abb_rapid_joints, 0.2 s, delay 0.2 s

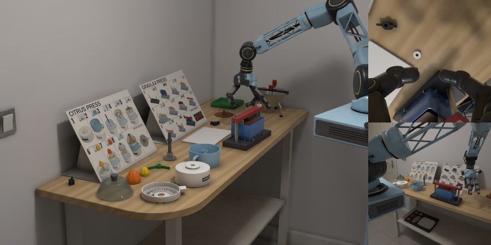R joints 47 59 59 97 118 -55 -15, 783 -115 119, 11 -1 -99, -65 -76 -6, 32, tips 0 -29 158, 30 124 157, 0 26 160, -30 125 157. Torso joints 584. Base. Camera -858 1964 813, 67 -68 -28, -71 -70 0
MoveAbsJ [47.3,58.8,59.0,96.7,117.9,-55.3,-15.3], vmax, fine, tool0;
g_MoveTo 31.7;
Set_thumb [0.0,-29.0,157.7];
Set_index [30.3,124.4,157.3];
Set_middle [0.0,26.0,160.3];
Set_ring [-30.3,124.7,156.7];
Set_torso [584.3];
Set_base [0.0,0.0,0.0];

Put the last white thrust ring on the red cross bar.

MoveAbsJ [40.1,64.6,56.6,87.5,121.4,-61.3,-12.9], vmax, fine, tool0;
g_MoveTo 31.6;
Set_thumb [0.0,-29.0,158.4];
Set_index [30.3,123.6,157.6];
Set_middle [0.0,25.9,160.4];
